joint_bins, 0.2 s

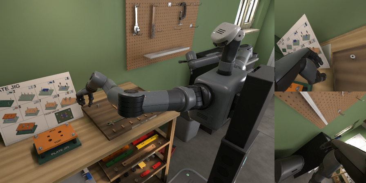R joints 45 104 -57 133 44 -98 105, 475 -470 140, -5 -36 -93, 49 -82 29, 96, tips 17 -13 122, 29 106 123, 6 107 125, -18 107 121. L joints 60 95 -69 106 61 -55 66, 615 468 113, 2 3 -100, -90 -44 -3, 27, tips 17 -25 123, 26 -69 124, 6 -69 124, -13 -40 67. Torso joints 627. Base. Camera -226 828 687, 64 -59 -49, -67 -74 1

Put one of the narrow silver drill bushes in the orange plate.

128 128 128 128 128 128 128 255 128 128 128 128 128 128 128 128 128 128 128 128 130 114 131 130 123 126 124 76 128 128 128 128 128 128 128 128 128 128 128 128 128 128 128 128
